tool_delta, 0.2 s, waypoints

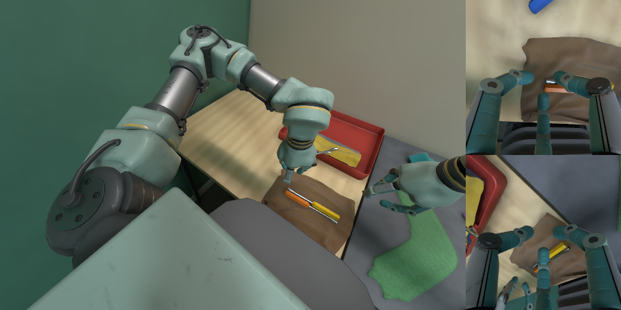R 381 382 180, -4 97 24, -50 19 -85, 31, tips 0 -24 147, 20 11 147, -20 12 147. L 181 406 268, 18 98 7, 98 -18 1, 32, tips 0 24 146, 20 -12 147, -21 -12 146. Base. Camera 481, 0 77 64, 100 0 0

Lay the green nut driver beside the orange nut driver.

R500500500500500500501t500500500i501500500m500500500 L515501495502496522499t500500500i500500500m500500500 B500500500
